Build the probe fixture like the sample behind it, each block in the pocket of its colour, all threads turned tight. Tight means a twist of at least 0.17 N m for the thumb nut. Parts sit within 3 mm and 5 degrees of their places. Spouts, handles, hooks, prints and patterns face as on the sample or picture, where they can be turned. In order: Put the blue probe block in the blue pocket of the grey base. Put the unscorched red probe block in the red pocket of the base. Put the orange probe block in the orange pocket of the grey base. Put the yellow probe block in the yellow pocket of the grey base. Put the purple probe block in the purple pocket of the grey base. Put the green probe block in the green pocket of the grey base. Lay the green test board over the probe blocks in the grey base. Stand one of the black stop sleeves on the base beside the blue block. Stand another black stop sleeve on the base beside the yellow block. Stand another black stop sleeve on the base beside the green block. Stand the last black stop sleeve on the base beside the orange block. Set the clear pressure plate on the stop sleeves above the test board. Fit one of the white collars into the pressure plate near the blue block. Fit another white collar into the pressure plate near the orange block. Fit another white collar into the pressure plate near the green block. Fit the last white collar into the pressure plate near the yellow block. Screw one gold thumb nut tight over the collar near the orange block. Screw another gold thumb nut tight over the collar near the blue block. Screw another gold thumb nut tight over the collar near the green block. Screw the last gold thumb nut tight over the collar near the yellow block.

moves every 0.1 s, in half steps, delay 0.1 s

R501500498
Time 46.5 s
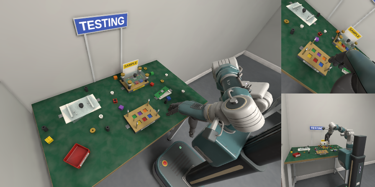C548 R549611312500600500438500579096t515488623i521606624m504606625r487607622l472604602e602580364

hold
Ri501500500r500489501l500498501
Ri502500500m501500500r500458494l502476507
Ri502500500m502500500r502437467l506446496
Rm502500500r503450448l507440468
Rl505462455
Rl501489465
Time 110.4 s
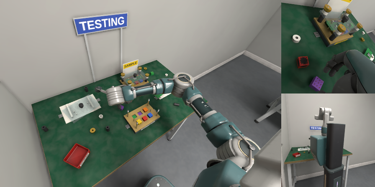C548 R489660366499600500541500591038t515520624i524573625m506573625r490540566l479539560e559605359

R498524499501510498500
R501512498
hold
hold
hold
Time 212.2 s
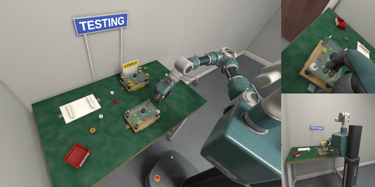C548 R545641366501600499418500443034t515523625i524571626m506571626r490539564l478539557e638595415

R534514606500514500500r500501501e570510482
R534518606500514500500r500501501l500500501
R534516606501514498500
R534518606501514498500
R534518606503514499500
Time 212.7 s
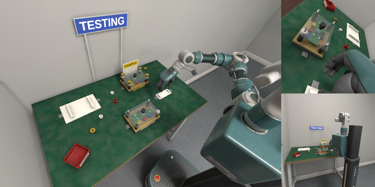C548 R554645394501600498411500454034t515523625i524571626m506571626r490540566l479539559e655598411

R534518606502516501500
R534516606502516501500
R534516606501516498500e513502493
R533518605501514498500e505500498
R534522604501514498500e499502502
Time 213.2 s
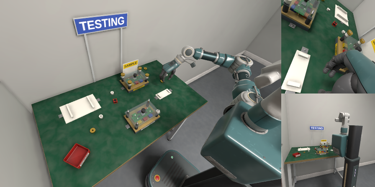C548 R563649421501600499406500466034t515523625i524571626m506571626r490540566l478539559e661600408

R534528604502514501500e494508503
R533532601502514501500e488508505
R529540592503514499500
R526548576503514499500
R517550548501512498500
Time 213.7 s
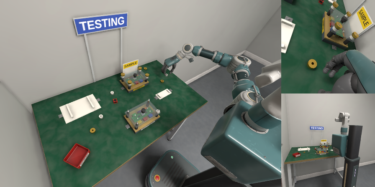C548 R571656445500600499403500477034t515523625i524571626m506571626r490540566l478539559e659602409

R508546523500510500500
R500528504
hold
hold
hold
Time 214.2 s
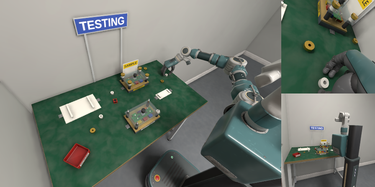C548 R573666455501600499401500485034t515523625i524571626m506571626r490540566l478539559e657605410

hold
hold
R502496497
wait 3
R499506497t500504500i500496500m501497500e497512501
R501510498502500501500t500506500i500494500m501494500
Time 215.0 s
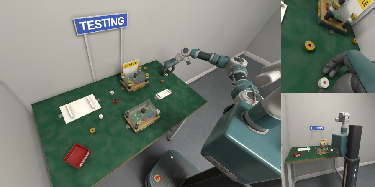C548 R574666455501600499401500485034t515523625i524571626m506571626r490540566l478539559e658604410

R501510498t500506500i500494500
Rt500505500i500493500m500494500
Rt499505500i500493500m500494500
Rt500506500i500493500m500494500
Rt500507499i500493499m500494499
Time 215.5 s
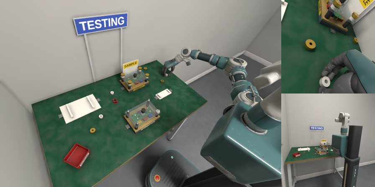C548 R574667455500600499401500485020t515528625i524563626m507564626r490540566l478539559e658606409

Rt500504499i500496499m500498499
Rt500511497i499496498m499496498
Rt501517495i498494498m499494497r500500497l501500497
Rt502522493i498492497m499492496
R499498497r500500497
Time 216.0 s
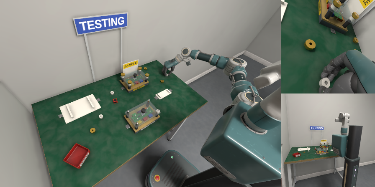C548 R574667455500600499401500485014t515530625i524558625m506560625r490540565l479539559e658606409

R497484494500502500500i498491497r500500497l501500498
R493466484500504500500m500491497l501501498
R482450462t501516495i498493497m500492497r500500497l500500498
R472446440500504500500t501514496i499493498m500493498r500500497l500500498
R461448423500506500500m500493497l500500498
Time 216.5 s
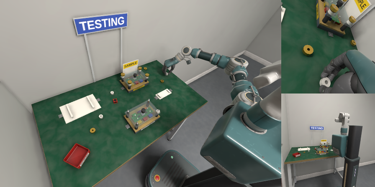C548 R572662452500600499401500487013t515531625i524558626m506560626r490540560l479540555e659605409

R455454413500506500500r500501498l500501498
R452462406500504500500r500501498l500501498
R451468404500504500500t501515496
R450474401500504500500t501516495i498492497m499492496r500501499l500501499
R450476401500504500500t502517495m499491496
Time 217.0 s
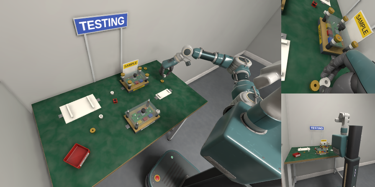C548 R561652431501600500400501491013t515531625i525558626m507560626r490541557l478541552e661602408

R449476403500504500500t502519494i497491497r499502499
R449476403499506502500
R450476401
R450478401498506499500t502514496i499493497m500493497e453472515
R450478401t502515496
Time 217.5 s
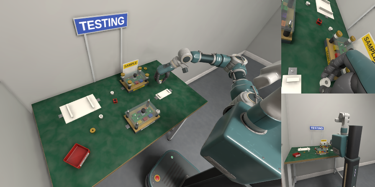C548 R548646407500600500400500495013t515531625i523558626m506560625r490542556l478542551e654601411

R449478403500506500500t502514496
R450480401t501514496
R449482403500506500500i498494498
R452488406e414478507
R457494416500504500500e423478503
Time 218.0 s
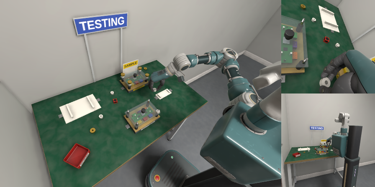C548 R536641383501600500400501499013t515531625i524558625m507560625r490542556l478542551e635595415

R471508438499504502500
R484518463
R494518483500502500500
hold
hold
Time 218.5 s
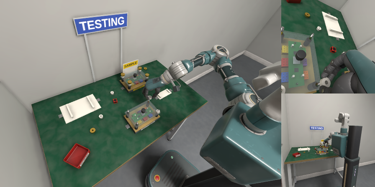C548 R529642370501600499400501502014t515531625i523558626m507560625r490542556l478542551e622593415

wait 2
R498500499
R497500498499500502500
R497504496
R499506497
R499506497
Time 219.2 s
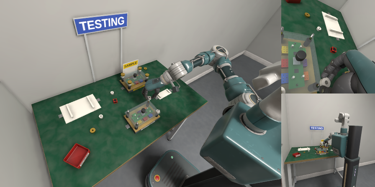C548 R528643370500600499400500502014t515531625i523558626m507560625r490542556l478542551e622593415

R499506497
R499508497
R499508497
R499508497
R500508496
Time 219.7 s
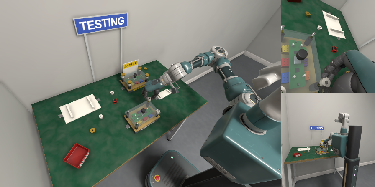C548 R528645370500600499400500502014t515531625i523558626m507560625r490542556l478542551e622594415

R500510496
R501510498
R501510498
R501510498
R499510497
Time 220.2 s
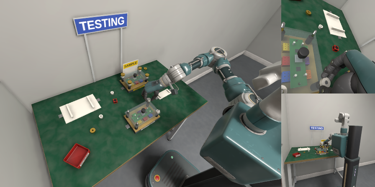C548 R528648370500600499400500502014t515531625i523558626m507560625r490542556l478542551e622596415

R499510497
R499510497
R499510497
hold
hold
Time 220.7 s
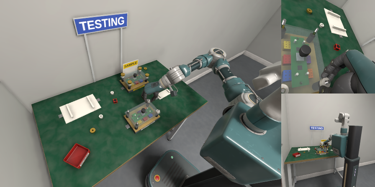C548 R528651370500600499400500502014t515531625i523558626m507560625r490542556l478542551e621597416

hold
R499498497500498500500t501507498i500497499m499497499
Rt500501500i500499500m500499500
Rt500499500i500501500m500501500
Rt500499500i499502500m501502500
Rt500499500i500503500m500503500
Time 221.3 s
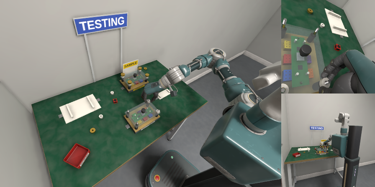C548 R528651370500600499400500501016t515529625i524558626m507561626r490542556l478542551e621597416

R501494498t500498500i500503500m500503500
R501474498t500493500i500510500m500508500r500500503l500500502
R498456499i500510500m500508500r500499504l500499503
R484450505t500497500r501497504l501497504
R464458512r500499505l501498505
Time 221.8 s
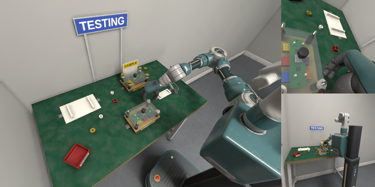C548 R528646370500600499400500501031t515523625i523568626m507569626r490542559l478541553e622595415

R436476524t500501499r500499505l500500503e457484494
R419494535r500500504l500500503e443490491
R406510541
R406518541502500501500r500500502
R404526540r500500501l501500501
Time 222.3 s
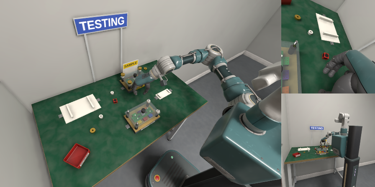C548 R512642377501600499400501501034t515523624i524571626m507571626r490540565l478539558e610592414

R406528541
R407534539502502501500
R408538538e428524473
R410544537e422526468
R414550539
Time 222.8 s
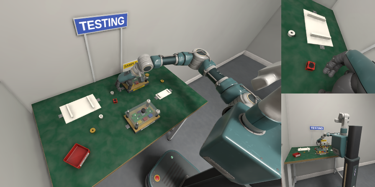C548 R490648387501600499400501502034t515523624i524571626m507571626r490540566l479539559e592598409

R424554533
R437558527
R460554514
R483546506
R497528501
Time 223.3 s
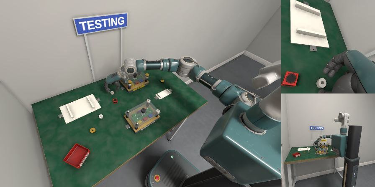C548 R470662396501600499400501502034t515523624i524571626m507571626r490540566l479539559e577607400

hold
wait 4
R501500498
hold
hold
hold
